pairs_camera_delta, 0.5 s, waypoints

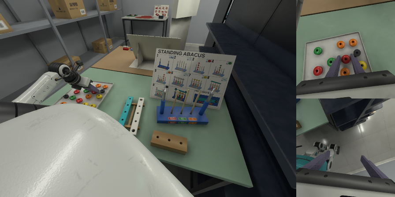R 366 287 -1, 0 72 69, 70 50 -52, 128. L -364 -54 730, 12 28 95, 97 18 -18, 41. Base. Head 46 44. Camera 492, 0 -72 -69

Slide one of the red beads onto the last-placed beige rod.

L: position x=+0 y=+1 z=+1 grip=-40 | base forward=+0 left=+0 turn_left=+0.0
